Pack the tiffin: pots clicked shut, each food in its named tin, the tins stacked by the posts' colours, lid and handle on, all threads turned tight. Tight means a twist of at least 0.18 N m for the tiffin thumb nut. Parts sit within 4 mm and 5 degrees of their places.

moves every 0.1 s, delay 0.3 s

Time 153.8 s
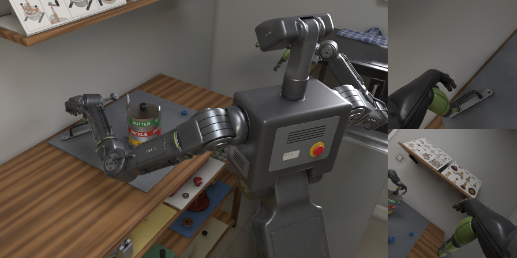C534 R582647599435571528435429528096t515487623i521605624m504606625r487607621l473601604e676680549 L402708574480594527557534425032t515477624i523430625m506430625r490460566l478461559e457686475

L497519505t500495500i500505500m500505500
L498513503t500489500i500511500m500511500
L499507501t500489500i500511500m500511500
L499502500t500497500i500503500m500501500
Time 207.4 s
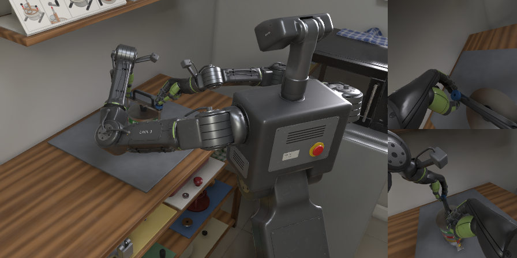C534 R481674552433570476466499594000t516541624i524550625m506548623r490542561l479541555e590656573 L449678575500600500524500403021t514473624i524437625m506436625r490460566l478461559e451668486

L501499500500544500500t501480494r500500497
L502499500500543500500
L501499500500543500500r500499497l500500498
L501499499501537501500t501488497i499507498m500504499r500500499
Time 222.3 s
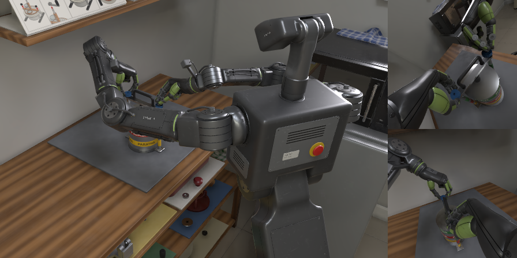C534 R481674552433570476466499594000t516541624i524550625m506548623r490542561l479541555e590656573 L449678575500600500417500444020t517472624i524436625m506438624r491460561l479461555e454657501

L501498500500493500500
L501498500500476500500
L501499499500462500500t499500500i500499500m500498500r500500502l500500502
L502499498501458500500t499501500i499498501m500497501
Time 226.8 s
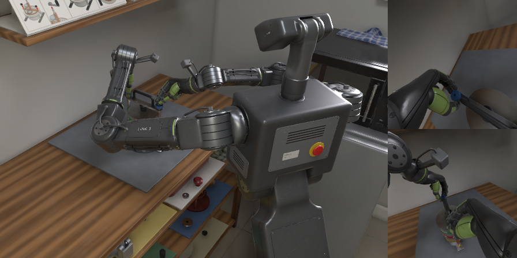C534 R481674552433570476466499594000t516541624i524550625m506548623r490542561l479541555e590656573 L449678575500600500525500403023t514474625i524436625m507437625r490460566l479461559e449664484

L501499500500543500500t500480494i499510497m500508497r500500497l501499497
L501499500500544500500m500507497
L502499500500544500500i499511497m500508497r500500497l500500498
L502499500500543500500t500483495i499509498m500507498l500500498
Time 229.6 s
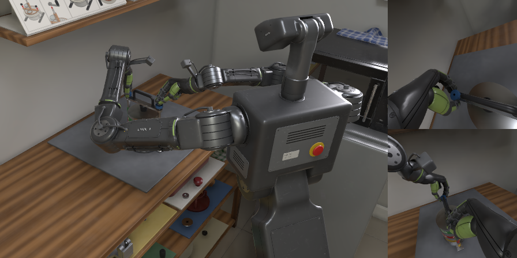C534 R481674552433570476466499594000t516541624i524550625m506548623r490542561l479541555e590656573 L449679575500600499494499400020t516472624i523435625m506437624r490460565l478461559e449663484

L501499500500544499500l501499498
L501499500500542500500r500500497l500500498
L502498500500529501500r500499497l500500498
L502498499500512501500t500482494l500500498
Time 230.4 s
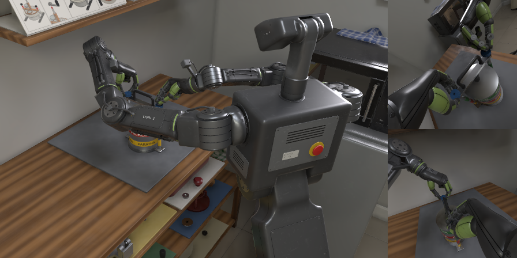C534 R481674552433570476466499594000t516541624i524550625m506548623r490542561l479541555e590656573 L449678575500600500417500444018t516470624i524436625m505439624r490459558l478460553e454656501

Lt500493498i499504499m500502499r500500501l500500501
L503500499500499500500t500501500i500499500m500499500
L503500499500483500500t500503500i500497500m500497500l500501501
L502500499500463501500t500504500i500495500m500495500
L501499499500453500500e487513462
L502498499500450500500t500496500i500503500m501501501r500501507l501501506
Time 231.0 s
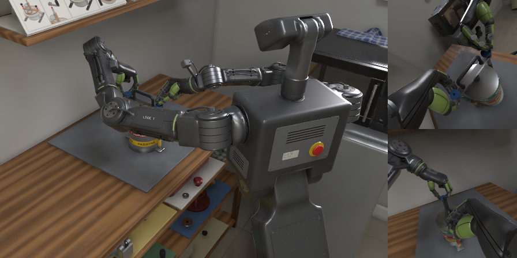C534 R481674552433570476466500594000t516541624i524550625m506548623r490542561l479541555e590656573 L449679575500600500423500436022t515473624i524434625m505437624r490459558l478459553e453658498

L502498500500450500500i500504500r500501508l501501507
L502498501501452499500
L502499500501467499500t500501500i500504500m500504500
L502499500501486500500i500504500m500505500
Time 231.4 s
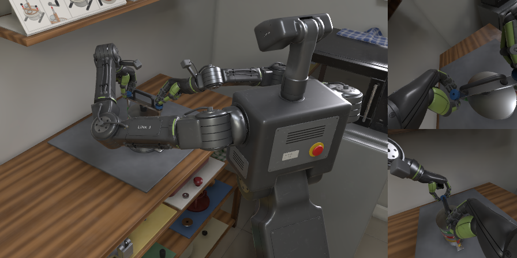C534 R481674552433570476466499594000t516541624i524550625m506548623r490542561l479541555e590656573 L449679575499600499485499401023t515472624i524434625m506436625r490460564l479461557e448662484

L502499500500497500500i500504500m500499500
Li500504500m500499500
L501499499500506500500t501495499i499501500m500503499
L501499499500513500500t502483496i499506498m499510497r500500498l500500498
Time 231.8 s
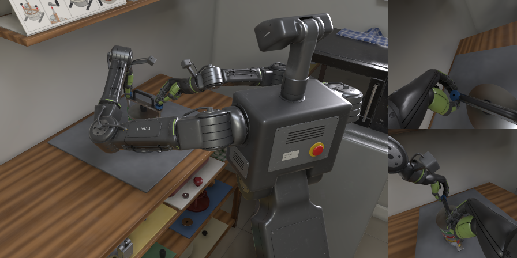C534 R481674552433570476466499594000t516541624i524550625m506548623r490542561l479541555e590656573 L449679575500600500515501401022t514474624i524438625m506437626r490460566l479461560e448663482

L501499499500517500500t502476493i498510496m499513495r500500497l501500497
L501499500500518500500t502474491i498512495m499513494
L501499500500518500500r500500497l501499497
L501499500500517500500t501475491r500500497
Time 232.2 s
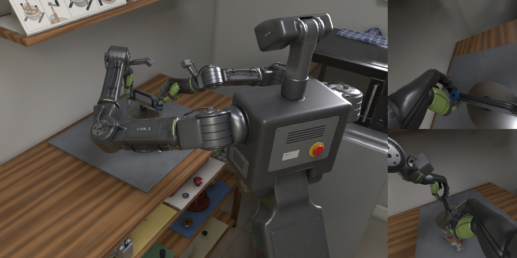C534 R481674552433570476466499594000t516541624i524550625m506548623r490542561l479541555e590656573 L449679575500600500499500400019t516472624i524438625m506438625r490460564l479461558e448663482

L501499500500517500500t501473489i498514495m500513494l500500498
L501499500500517500500t501474491i498513496r500500497l500500498
L501499500500517500500t501471489i498514495m500514494l500500498
L501499500500517500500t500475491i497513496m500513495r500499497l500499498
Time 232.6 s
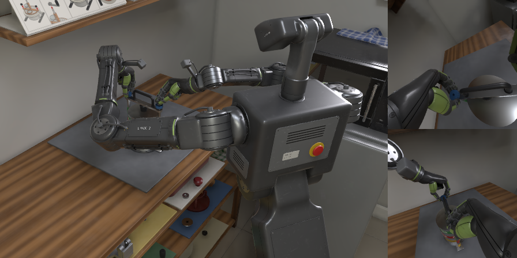C534 R481674552433570476466499594000t516541624i524550625m506548623r490542561l479541555e590656573 L450679575500600500470500405017t516471624i524439625m505439625r490460561l479460555e449662485

L501499500500518500500l500499498
L501499500500517501500t501473490i497513495m500513494r500499498
L501499500500511501500t501469488i498516494m500515493l500499498
Lt501466486i498517493m500516492r499499499
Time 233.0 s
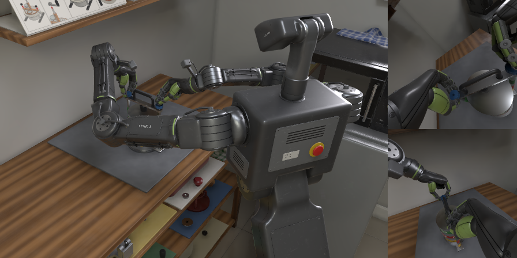C534 R481674552433570476466499594000t516541624i524550625m506548623r490542561l479541555e590656573 L450679575501600500446501416018t515471624i523439625m505439625r490459558l479459552e450661489

L501499500500501500500t501466485
Lr499499499
Lr500498499
Lt502471489i496513495m500514493r500499499
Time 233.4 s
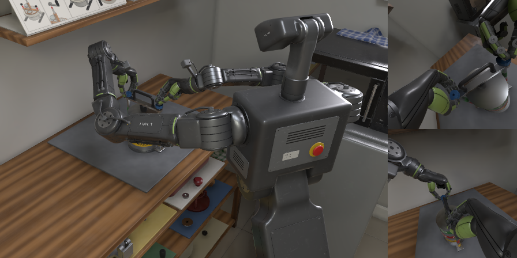C534 R481674552433570476466499594000t516541624i524550625m506548623r490542561l479541555e590656573 L450679575500600501440501420017t514471624i525440625m506439625r490458557l478458551e451661492

L500499500t501487496i498506498m500506497r500500501
Lt500501500i500499500m500499500r500501501
Lt500503500i501498500m499498500
L500499500t500504500i501496500m500496500
Lt500506500i500492500m500492500r500502502l501502502
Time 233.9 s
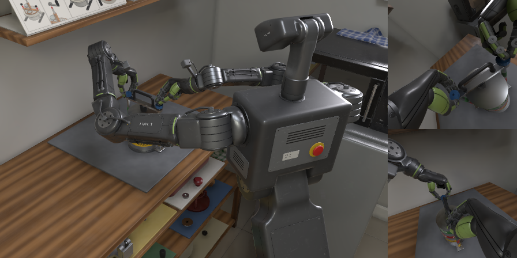C534 R481674552433570476466499594000t516541624i524550625m506548623r490542561l479541555e590656573 L450679575500600501440501420019t514472624i525438625m506438625r490458557l478458551e451661492

Lt501504500i499492500m501494500r500501504l500502505
Lt501501500i499495500l500501504
L501499499500498500500i499499500r500500506l500501503
L501499499499482500500
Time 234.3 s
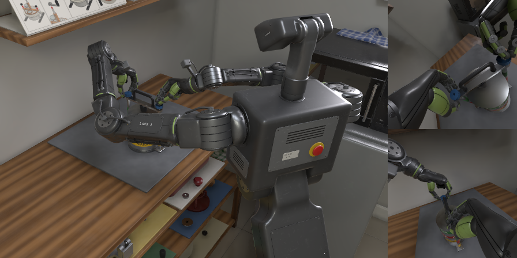C534 R481674552433570476466499594000t516541624i524550625m506548623r490542561l479541555e590656573 L449679575500600501440501420032t514477624i525431625m506431626r490460559l479460553e451660492

L501499499499462500500t500496500i499503500m500504500r500500505l501501505
L502498499500451500500t500496500i500505500m500505500
L502498499501449500500t500496500m500505500
L502498500501465500500t500497500i500505500m500505500
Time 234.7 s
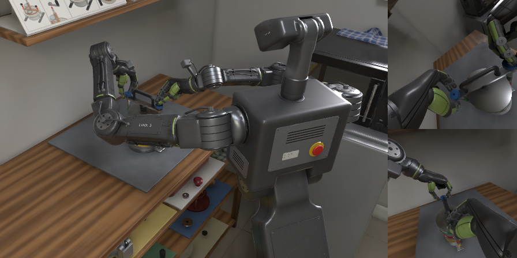C534 R481674552433570476466500594000t516541624i524550625m506548623r490542561l479541555e590656573 L449679575500600499465499406031t515476624i524430625m506431625r490460565l478461557e449662487

L502499501501486500500t500497500i500505500m500505500
Lt500501500i500505500m500506500
Lt501497500i499501500m500502499
L501499499500506500500t502482495i498506498m499507496r500500498l500499498
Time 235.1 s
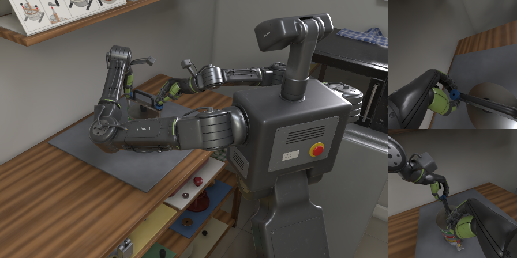C534 R481674552433570476466499594000t516541624i524550625m506548623r490542561l479541555e590656573 L449679575500600500515500401021t514473624i524437625m506437626r490459566l479461560e448663482

L501499499500513500500t504469488i498512495m499513493r500500497l501500497
L501499499500517500500t505464485i498517494m499516492l501500497
L501499500500517500500t504466485i498517493r500500497l501500497
L501499501500517500500i497518493m500517492r500500497
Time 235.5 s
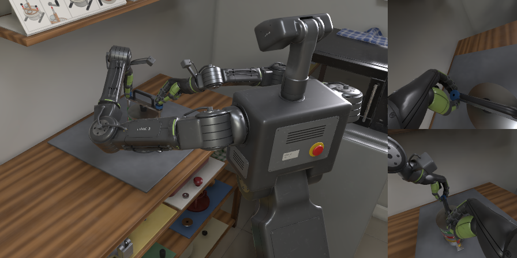C534 R481674552433570476466499594000t516541624i524550625m506548623r490542561l479541555e590656573 L449679575500600500505500400018t515471624i523437625m506439625r490459565l479461558e448663482

L501499500500517500500t502467485l500500498
L501499500500518500500r500500497l500500498
Rt501503499 L502499500500518500500
L502499499500517500500r500499497l500499498
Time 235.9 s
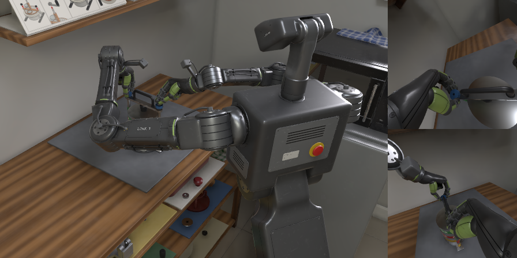C534 R481674552433570476466499594000t516541624i524550625m506548623r490542561l479541555e590656573 L449679575500600500480501402017t517470624i525438625m507439625r490460561l479461555e448662484

L502499499500517500500
L501499499500517501500
L501499499500517501500r500499498l500499499
L502499499499512500500
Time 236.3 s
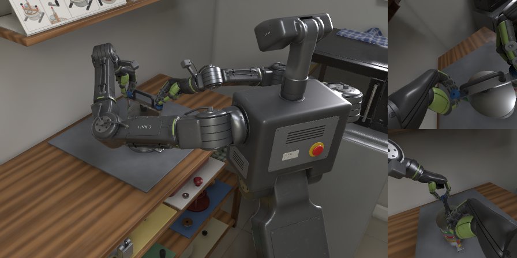C534 R481674552433570476466500594000t516541624i524550625m506548623r490542561l479541555e590656573 L449679575501600501452501412017t516470624i525438625m508439625r490459558l479460553e450662488

hold
Rt500504499 Lr499499499l500499499
hold
Lt501471488i496515494m498514493
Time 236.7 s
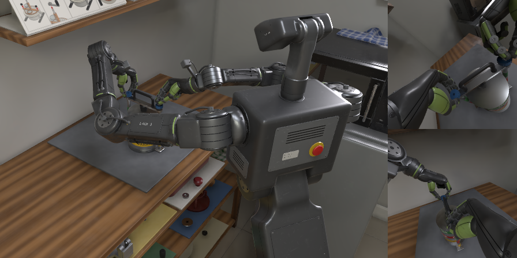C534 R481674552433570476466500594000t516541624i524550625m506548623r490542561l479541555e590656573 L449679575500600500440500420017t516470624i525438625m508439625r490458557l478459552e451660492

Lt500487496i498506498m499506497
Lt500501500i500499500m500499500r501501500l500501501
Lt501503500i501497500m501497500
Lt500504500i501496500m501496500
Lt500506500i500494500m500493500r500501504l501501502
Lt499504500i499495500m499493500l501502503
Li499498500m499496500l501501505
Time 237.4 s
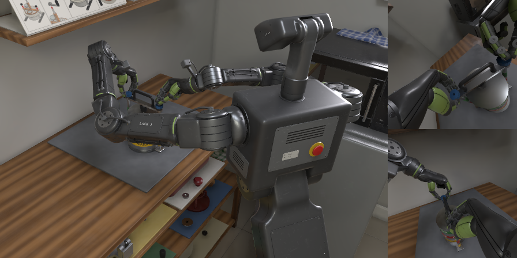C534 R481674552433570476466499594000t516541624i524550625m506548623r490542561l479541555e590656573 L449679575500600500440500420022t516473624i525435625m507436625r490458556l478459552e451660492

L501499500500499500500m499499500r500501505
L501499500500482500500t500499500m500501500l501501503e495501486
L501499500500461501500t500497500i499503500m500503500r500500505l500500503
L501498499501451501500t500496500i499505500m500505500
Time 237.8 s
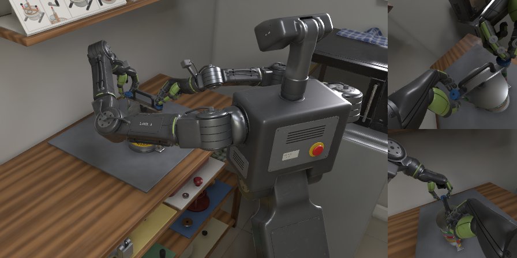C534 R481674552433570476466499594000t516541624i524550625m506548623r490542561l479541555e590656573 L449679575500600500441500420032t515477624i524430625m507429625r490459560l479461556e451660492

L502498499501450500500m500505500
L502498500501465499500t500497500i500504500m500505500
Lt500497500i500499500m500505500
L500499500500497500500t500502500i500499500m500505500
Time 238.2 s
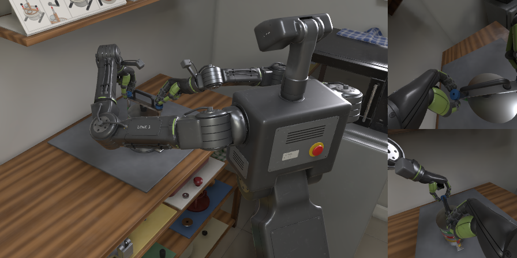C534 R481674552433570476466499594000t516541624i524550625m506548623r490542561l479541555e590656573 L449679575499600500493500400026t515474624i523434625m506433625r490460566l479461559e448662482

L501499500500500500500m500502500
L501499500500506500500t501491498i500506499m500503498r500500499
L501499499500513500500t501483496i499510498m499507497r500500497l501500497
L502499499500517500500t501483496m499507497
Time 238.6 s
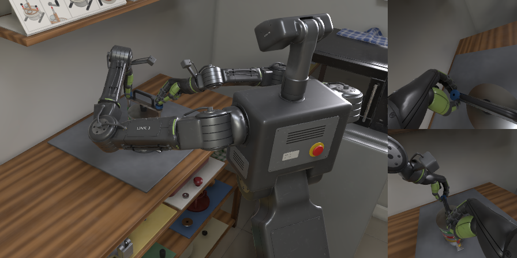C534 R481674552433570476466499594000t516541624i524550625m506548623r490542561l479541555e590656573 L449679575500600500515500401023t515474624i523434625m507438626r490460566l478461559e448662482

L502499500500518500500t501482495i499509497m499508496r500500497
L501499500500517500500t501479493i498512496m500510495r500500497l501500498
L501499500500517500500t501477492i498512496l501500498
L501498500500517500500t500477492r499500497l500500498
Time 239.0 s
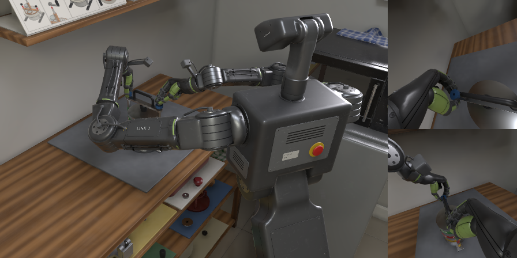C534 R481674552433570476466499594000t516541624i524550625m506548623r490542561l479541555e590656573 L449679575500600500496500400018t516471624i524436625m506439625r491460563l479461557e448662483

L502498499500517500500r499500497l500500498
L502499499500518500500m500509496l500500498
L501499500500518500500t499476491i498513495m500510495r500499497l500499498
L502499499500517500500t499473490i498515495m500512495l500499498
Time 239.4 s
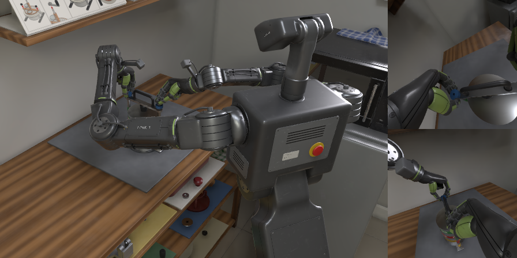C534 R481674552433570476466499594000t516541624i524550625m506548623r490542561l479541555e590656573 L449679575500600500470500404017t517471624i524437625m506440624r490460560l479461555e449661485

L502499499500517501500t500470487i498516494m500513494
L502499499500512501500t500468486i497517493m499514493r500499499l500499499
L502499499500505500500
Lr500499499l500499499
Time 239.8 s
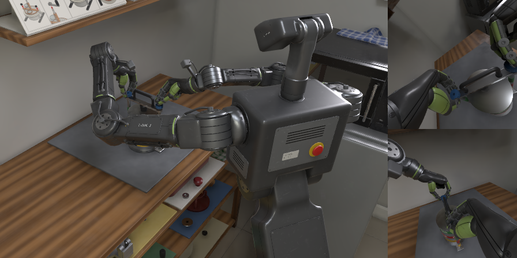C534 R481674552433570476466500594000t516541624i524550625m506548623r490542561l479541555e590656573 L449679575500600500444500417017t517470624i524437625m506439624r490459557l479460552e450660490

hold
hold
L501499500500506500500
L501499500500512500500t499469486r499499500
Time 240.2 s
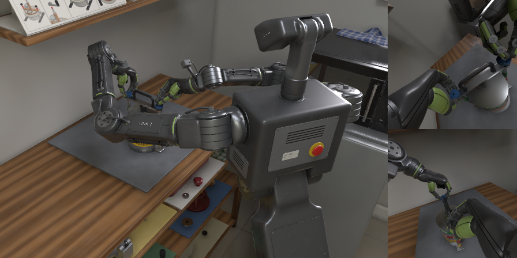C534 R481674552433570476466500594000t516541624i524550625m506548623r490542561l479541555e590656573 L449679575500600500440500420016t517469623i523436625m505440624r490458556l478459551e450660491

Rt501503499 L501499500500511500500
hold
L502498499t497470487i498519493m501513494
hold
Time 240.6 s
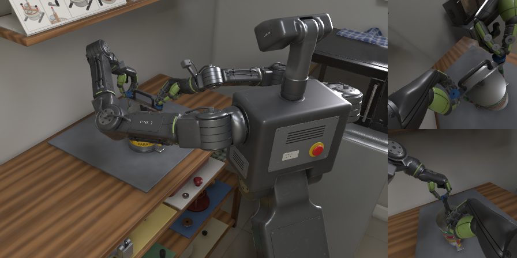C534 R481674552433570476466499594000t516541624i524550625m506548623r490542561l479541555e590656573 L449679575501600500431501427016t518469623i523436625m505440624r490457556l478459551e451659494

hold
L502499499500506500500
L502499499500513501500
L502499499500511500500
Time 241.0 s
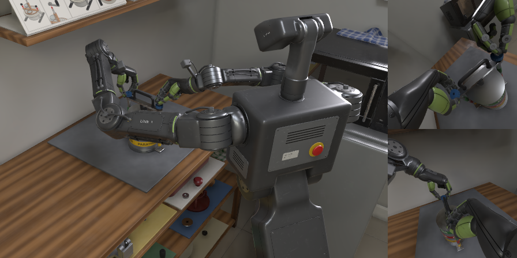C534 R481674552433570476466500594000t516541624i524550625m506547623r490542561l479541555e590656573 L449679575501600500431501428016t517469623i524436625m506439624r489457556l478459551e451659494

L502499499500505500500
Lt496470487
hold
L501499499499501500500
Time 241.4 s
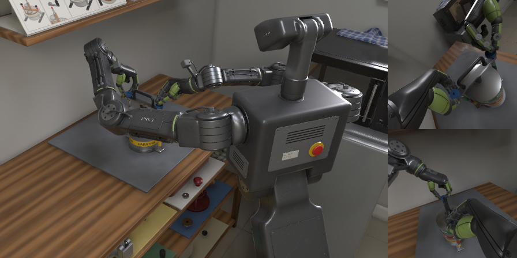C534 R481674552433570476466500594000t516541624i524550625m506547623r490542561l479541555e590656573 L449679575501600501422501437016t517469623i524436625m506439624r489457556l478459551e452657497

L501499499499507500500
L501499499500513500500
L502499499500511500500
hold
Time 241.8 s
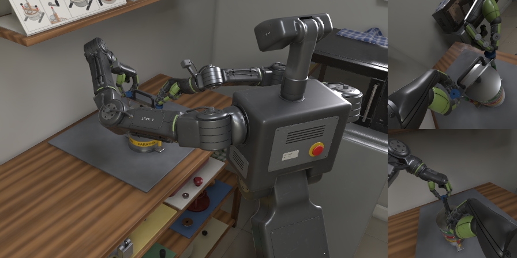C534 R481674552433570476466500594000t516541624i524550625m506548623r490542561l479541555e590656573 L449679575501600500418500443016t517469623i524436625m506439624r489457556l478458551e453657499

Lt495470486i497518493m500513494
hold
Lt496474489i498516494m500511495
Lt497489496i499507498m500505498
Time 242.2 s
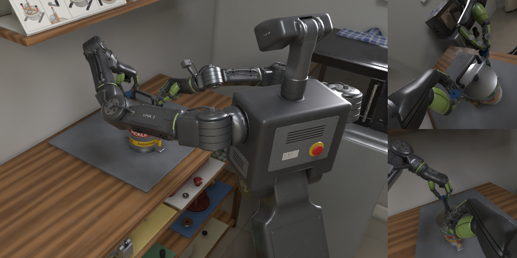C534 R481674552433570476466500594000t516541624i524550625m506548623r490542561l479541555e590656573 L449679575501600500415501448016t517469623i524436625m506439624r489457556l478459551e454655501

Lt500501500i500499500m500499500
L501499498t500502500i500497500m500497500
Lt500504500i500495500m500495500
Lt499505500i500494500m500493500r500501502l500501503
Lt498504500i500496500m500493500r500502506
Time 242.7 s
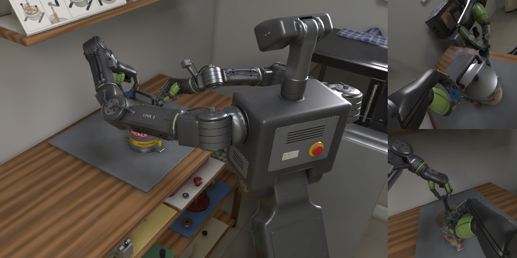C534 R481674552433570476466500594000t516541624i524550625m506548623r490542561l479541555e590656573 L449679575501600500414501448021t518472624i524435625m506438625r489457556l478459551e454655501

Lt498502501i500499501r500501505l501502506
Lm500498501l501501504
Li500501500m500500501r500500502
Lr500500502l500500502
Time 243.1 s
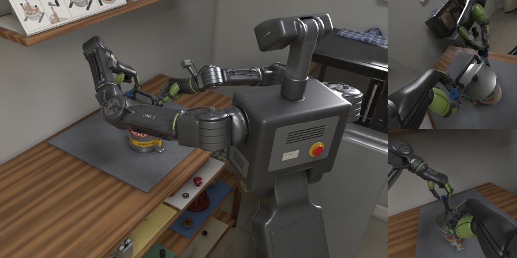C534 R481674552433570476466499594000t516541624i524550625m506548623r490542561l479541555e590656573 L449679575501600500414500448032t516476624i524429625m506430625r490459561l478460554e454655501

hold
Lr500500502l500500502
hold
L502498500r500500502l501500501
L504498500500499501500r500501501
L503498500500482501500l501500501
L501499500500461500500r500501501
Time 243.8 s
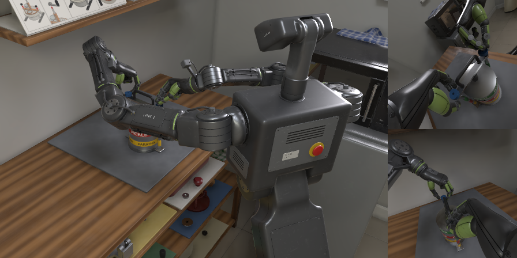C534 R481674552433570476466499594000t516541624i524550625m506548623r490542561l479541555e590656573 L449679575501600500414500448031t515476624i524431625m506430626r490459564l478461559e454655502

L501498499501451500500e485513459
L502498499501449500500t500496500i500503500m500504500
L503498499501448499500t500495500i500505500m500506500
L503499500501449499500t500495500
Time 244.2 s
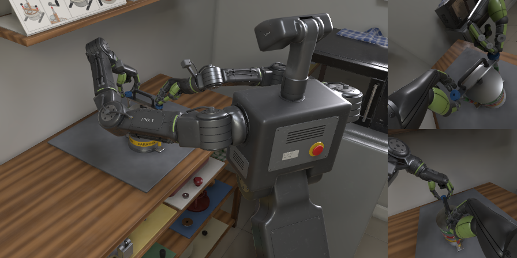C534 R481674552433570476466500594000t516541624i524550625m506548623r490542561l479541555e590656573 L450679575500600499439499420031t515476624i524431625m506430626r490460566l479461560e450660490

L502498501501465499500t500495500i500505500m500506500
L502499501500486499500t500501500i500505500m500506500
Li500505500m500501499
Lt500500499i499506500
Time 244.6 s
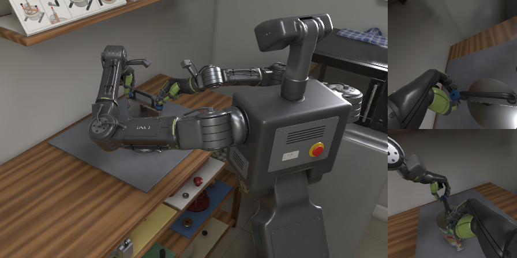C534 R481674552433570476466499594000t516541624i524550625m506548623r490542561l479541555e590656573 L450678575500600500509500400023t515473625i524435625m506435626r490460566l479461560e447661482

L501499499500506500500t501486497i499504499m500506498r500500499l500500499
L501499499500513500500t503472491i498509496m500513495r500500497l500500497
L501499499500517501500t503470490i498511495m500514495
L501499499500518501500i498513495r500500497
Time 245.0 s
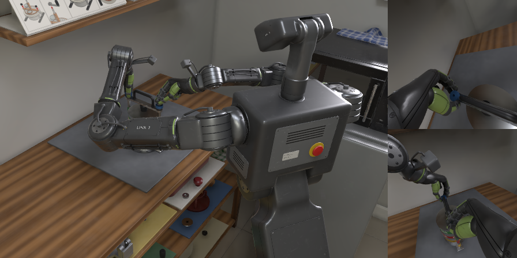C534 R481674552433570476466500594000t516541624i524550625m506547623r490542561l479541555e590656573 L450679575500600500514500401022t514475625i524439626m506437625r490460566l479461560e448661482

L501499500500518500500t500472490i497514495m499514494r500500497l501499498
L502499500500517500500t499469487i497516494m499515493l501499498
L502499500500517500500t498466485i497517493m499516492r500500497l501499498
L501499500500518500500t497464484i497518493m500517492r500499497l500500498
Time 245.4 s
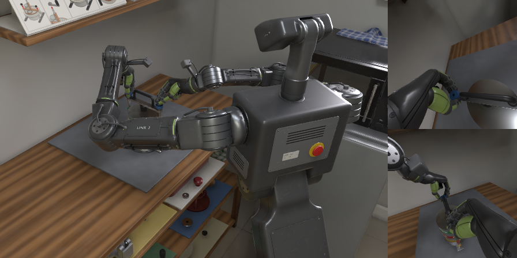C534 R481674552433570476466499594000t516541624i524550625m506548623r490542561l479541555e590656573 L450679575500600500489500401017t519471624i524439625m506439625r490460563l479461557e448661483

L502499500500518500500l500500498
L502499499500518500500t496465484m500516492r500499497l500500498
L502499499500518500500
L503499499500517500500t493465484m500515492r500499498l500499498
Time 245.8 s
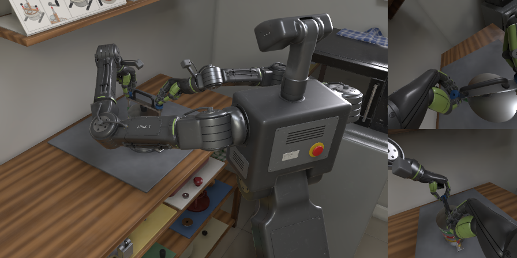C534 R481674552433570476466499594000t516541624i524550625m506548623r490542561l479541555e590656573 L450679575500600500464500407016t520470624i525439625m505440625r490460559l479460554e449661487

L503499499500512500500
hold
L502499498t491466485i497519492m500514493r500499499
hold
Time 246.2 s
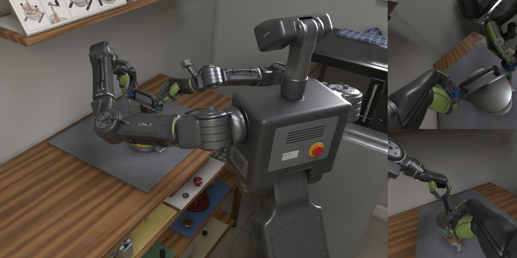C534 R481674552433570476466500594000t516541624i524550625m506547623r490542561l479541555e590656573 L450678575500600501442501418015t522470624i524438626m505442625r490459557l478459552e450660491

Lt490466484r500499499
L502499498499506500500
L502499498499513500500t489466484
L502499498499512501500
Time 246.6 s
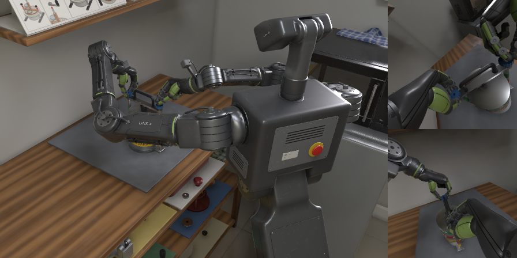C534 R481674552433570476466500594000t516541624i524550625m506547623r490542561l479541555e590656573 L450678576501600501441501419015t521470624i525438625m506441625r490458556l478459551e450660491

Rt500504499
hold
Lt489466484
L502499498500501500500
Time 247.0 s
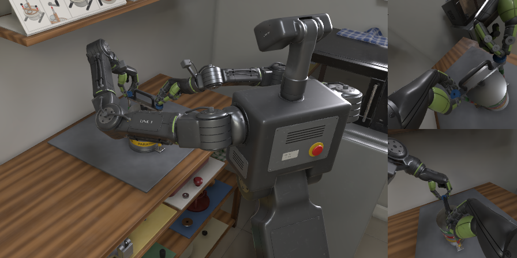C534 R481674552433570476466500594000t516541624i524550625m506547623r490542561l479541555e590656573 L450678576500600500431500428015t520470624i525438626m506441625r490457556l478459551e451658494

L502499498500506500500
L502499498499513500500
L502500498499512500500
hold
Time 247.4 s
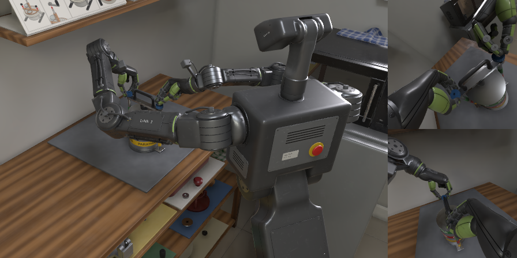C534 R481674552433570476466500594000t516541624i524550625m506547623r490542561l479541555e590656573 L450678576500600501430501428016t517470624i525438626m506440625r490457556l478459551e451658495

hold
Lt492471488i496517494m500513493
Lt499488497i498507498m500505498
Lt511512505i501494502m500492503
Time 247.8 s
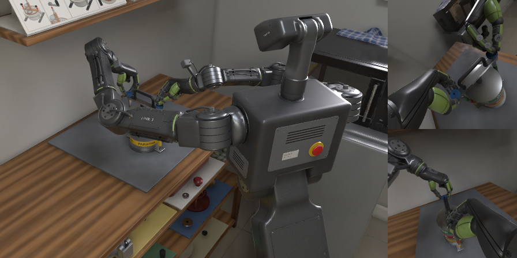C534 R481674552433570476466500594000t516541624i524550625m506547623r490542561l479541555e590656573 L450678576501600501422501437016t516470624i525437626m506440625r490457556l478459551e452657498

Lt509518506i502487503m500492503
Lt509517504i502488502m499491502
Lt509517503i500491500m500490501r500500503l500501501
Lt511516503r500501503l501502505
